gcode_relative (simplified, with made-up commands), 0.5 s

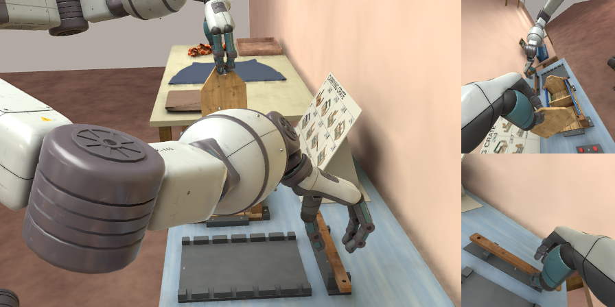R 790 -283 81, 5 -2 -100, 97 -25 6, 34, tips 22 31 153, 30 85 155, 5 85 154. L 733 246 312, 5 -6 -100, 1 100 -6, 1, tips 21 -47 153, 29 -69 154, 6 -68 154. Base. Camera 353 -1053 623, 27 88 -38, 95 -30 -3

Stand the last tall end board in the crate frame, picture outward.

T1 G91 G1 X0.0 Y0.0 Z0.0 A0.0 B0.0 C0.0 S33.8
T2 G91 G1 X-18.1 Y-26.1 Z-3.3 A0.4 B-0.4 C-12.8 S0.0
